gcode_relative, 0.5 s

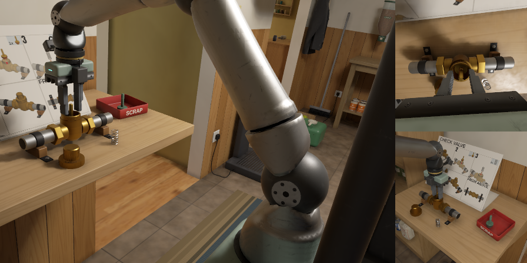R 626 20 980, 0 0 -100, 3 -100 0, 32. Camera -68 549 1297, 47 -80 -38, -83 -54 12

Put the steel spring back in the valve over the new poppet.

G91 G1 X-3.9 Y-3.1 Z41.8
